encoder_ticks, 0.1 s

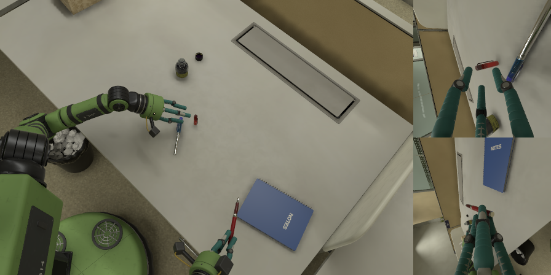R joints 65 35 -68 106 -120 42 -112, 564 36 169, 49 72 -50, 25 -66 -71, 14. L joints -27 32 38 122 -128 51 -70, 437 465 71, 86 4 -50, -41 -52 -75, 42. Torso joints 622. Camera 454 -104 1103, 5 42 -90, 100 -2 5
2783,2448,1271,3250,685,2526,771,14,1746,2410,2483,3432,595,2629,1256,42,622

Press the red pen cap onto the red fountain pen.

2783,2448,1271,3250,685,2525,771,9,1804,2411,2416,3373,555,2603,1253,42,622
